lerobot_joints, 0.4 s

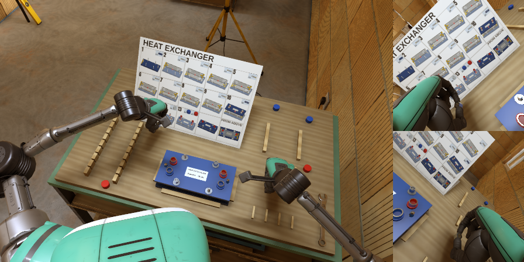R joints 92 76 -71 133 68 -78 53, 453 -216 120, 0 -1 -100, 100 10 0, 2, tips 18 34 106, 18 57 109, 7 44 65, -10 41 58, -21 40 53. L joints 94 54 -71 110 67 -79 45, 548 156 139, 0 0 -100, -98 20 0, 2, tips 17 -34 106, 18 -57 109, 6 -44 64, -10 -41 57, -21 -40 52. Torso joints 219. Base. Camera 14 -89 907, 58 13 -81, 26 -96 4
{"right_j1.pos": 92.1, "right_j2.pos": 75.5, "right_j3.pos": -70.7, "right_j4.pos": 133.1, "right_j5.pos": 68.2, "right_j6.pos": -77.7, "right_j7.pos": 52.7, "right_grip.pos": 2, "right_thumb_x.pos": 17.7, "right_thumb_y.pos": 33.5, "right_thumb_z.pos": 106.5, "right_index_x.pos": 18.3, "right_index_y.pos": 57.2, "right_index_z.pos": 108.5, "right_middle_x.pos": 6.7, "right_middle_y.pos": 44.0, "right_middle_z.pos": 64.9, "right_ring_x.pos": -10.0, "right_ring_y.pos": 41.0, "right_ring_z.pos": 57.7, "right_little_x.pos": -21.1, "right_little_y.pos": 39.8, "right_little_z.pos": 52.7, "left_j1.pos": 94.0, "left_j2.pos": 53.5, "left_j3.pos": -71.0, "left_j4.pos": 110.5, "left_j5.pos": 66.7, "left_j6.pos": -78.7, "left_j7.pos": 44.5, "left_grip.pos": 2, "left_thumb_x.pos": 17.4, "left_thumb_y.pos": -33.6, "left_thumb_z.pos": 106.4, "left_index_x.pos": 18.3, "left_index_y.pos": -57.3, "left_index_z.pos": 108.7, "left_middle_x.pos": 6.3, "left_middle_y.pos": -43.6, "left_middle_z.pos": 63.9, "left_ring_x.pos": -9.7, "left_ring_y.pos": -40.9, "left_ring_z.pos": 57.2, "left_little_x.pos": -21.4, "left_little_y.pos": -40.5, "left_little_z.pos": 52.0, "t1.pos": 218.6, "forward.pos": 0.0, "left.pos": 0.0, "turn_left.pos": 0.0}

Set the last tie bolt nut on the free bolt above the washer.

{"right_j1.pos": 91.6, "right_j2.pos": 60.6, "right_j3.pos": -70.7, "right_j4.pos": 136.6, "right_j5.pos": 68.1, "right_j6.pos": -78.5, "right_j7.pos": 52.8, "right_grip.pos": 0, "right_thumb_x.pos": 18.0, "right_thumb_y.pos": 39.2, "right_thumb_z.pos": 104.0, "right_index_x.pos": 19.4, "right_index_y.pos": 50.3, "right_index_z.pos": 104.9, "right_middle_x.pos": 6.7, "right_middle_y.pos": 45.0, "right_middle_z.pos": 62.6, "right_ring_x.pos": -10.4, "right_ring_y.pos": 41.4, "right_ring_z.pos": 57.0, "right_little_x.pos": -21.0, "right_little_y.pos": 40.7, "right_little_z.pos": 51.1, "left_j1.pos": 94.0, "left_j2.pos": 39.4, "left_j3.pos": -75.6, "left_j4.pos": 115.7, "left_j5.pos": 56.4, "left_j6.pos": -90.5, "left_j7.pos": 70.6, "left_grip.pos": 0, "left_thumb_x.pos": 17.7, "left_thumb_y.pos": -39.2, "left_thumb_z.pos": 104.0, "left_index_x.pos": 19.4, "left_index_y.pos": -50.3, "left_index_z.pos": 105.0, "left_middle_x.pos": 6.3, "left_middle_y.pos": -44.6, "left_middle_z.pos": 62.9, "left_ring_x.pos": -9.7, "left_ring_y.pos": -41.9, "left_ring_z.pos": 56.2, "left_little_x.pos": -21.1, "left_little_y.pos": -40.7, "left_little_z.pos": 51.7, "t1.pos": 218.2, "forward.pos": 0.0, "left.pos": -0.1, "turn_left.pos": 0.0}
